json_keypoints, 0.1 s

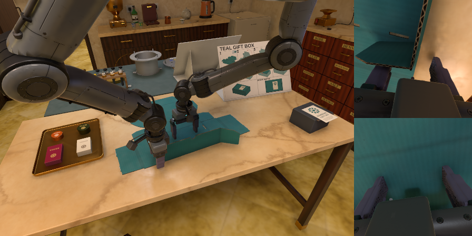R 320 -33 815, 0 0 -100, -34 -94 0, 94. L 275 163 831, 15 -6 -99, -93 34 -17, 62. Base. Camera -209 485 1402, 61 -55 -57, -69 -72 -4
{"right": {"points": [320.2, -32.9, 934.9, 339.8, 20.4, 814.9, 301.1, -86.4, 814.9]}, "left": {"points": [256.0, 170.5, 948.9, 236.5, 177.1, 823.8, 312.6, 149.2, 837.5]}, "base": [0.0, 0.0, 0.000]}

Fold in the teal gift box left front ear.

{"right": {"points": [316.3, -35.0, 926.1, 335.7, 18.1, 805.9, 296.8, -89.1, 806.3]}, "left": {"points": [265.0, 130.5, 954.9, 230.9, 142.7, 833.3, 308.3, 114.3, 836.7]}, "base": [0.0, -0.1, 0.000]}
